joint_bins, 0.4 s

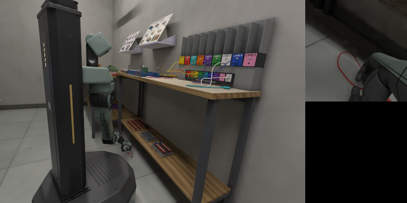R joints -48 23 49 -37 -55 81, 546 388 7, 2 8 -100, 97 -24 0, 6, tips 22 38 128, 24 74 130, 8 52 89, -14 49 80. Torso joints 18. Base. Camera -312 -827 934, 69 69 -23, 72 -69 7

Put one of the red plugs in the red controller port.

128 133 110 123 137 137 14 128 128 128 128 128 128 128 128 128 128 128 128 128 128 128 128
